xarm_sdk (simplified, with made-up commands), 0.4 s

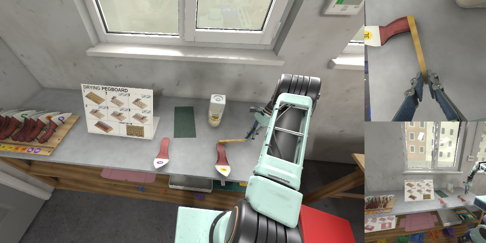R 533 -194 47, -24 28 -93, 97 13 -21, 12. Base. Head 6 49. Camera -2 142 762, 66 7 -75, 10 -99 0
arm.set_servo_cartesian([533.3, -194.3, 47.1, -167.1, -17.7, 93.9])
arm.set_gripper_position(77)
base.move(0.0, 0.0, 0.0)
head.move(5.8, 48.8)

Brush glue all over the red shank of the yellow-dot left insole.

arm.set_servo_cartesian([529.8, -160.7, 48.3, -167.2, -17.6, 94.0])
arm.set_gripper_position(55)
base.move(0.0, 0.1, 0.0)
head.move(5.6, 48.7)
